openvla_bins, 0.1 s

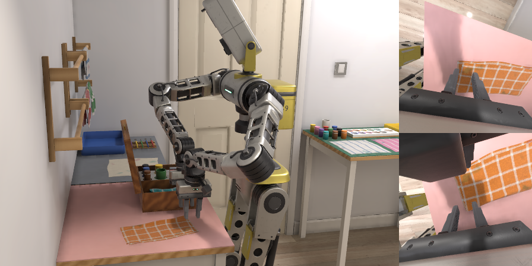R -47 254 1581, 3 100 5, -96 5 -27, 30. L -25 278 1493, -6 94 32, -96 3 -27, 30. Base. Camera 716, 2 -97 -25

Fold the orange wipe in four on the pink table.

129 129 128 129 124 127 71 130 128 130 128 124 126 70 128 128 128
